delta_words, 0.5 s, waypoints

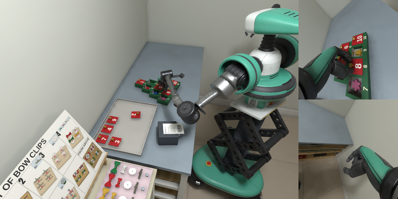R 733 583 1430, 0 100 0, -57 0 82, 10, tips 15 29 124, 15 65 126, 6 44 74, -10 40 66, -22 39 59. L 113 864 1148, 0 100 3, 6 3 -100, 24, tips 15 -27 124, 24 -67 126, 7 -67 126, -10 -42 64, -22 -40 58. Base. Camera 928, 0 64 77, 100 0 0

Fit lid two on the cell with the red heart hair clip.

R right 0 open 1t500500500i500500500m500500500r500500499l500500499 L up 10 open 1t500500500i500500500m500500500r500502502l500501501 B500500500
